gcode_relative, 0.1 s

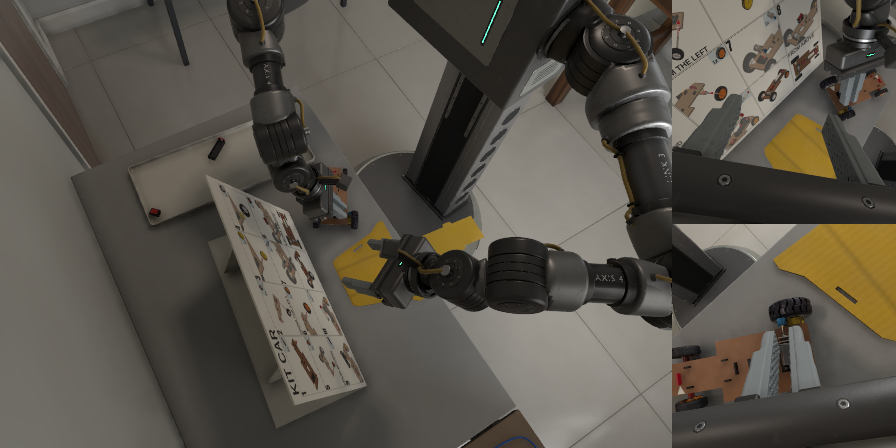R 439 80 51, -43 32 -84, 60 80 0, 11. L 539 251 235, 24 -67 -71, -94 -34 0, 74. Base. Camera 801 436 1032, -31 -31 -90, -79 61 6

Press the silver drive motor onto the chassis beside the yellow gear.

T1 G91 G1 X0.2 Y0.0 Z-1.0 A0.0 B0.0 C0.0 S7.0
